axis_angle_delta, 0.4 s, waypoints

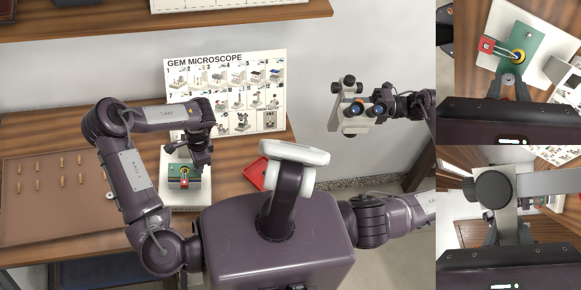R 483 -348 345, 15 99 0, 0 0 -100, 30. L 474 83 140, 0 -2 -100, 99 16 0, 23. Base. Camera -357 224 1404, 58 -14 -81, -17 -98 4

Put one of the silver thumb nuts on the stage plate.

right position: -0.1 0.1 0.4; rotation: -0.78 0.46 0.42 0.3; gripper: 0.0
left position: -0.1 0.1 0.1; rotation: 0.01 -0.02 -1.00 54.5; gripper: 0.0
base: 0.0 0.0 0.0
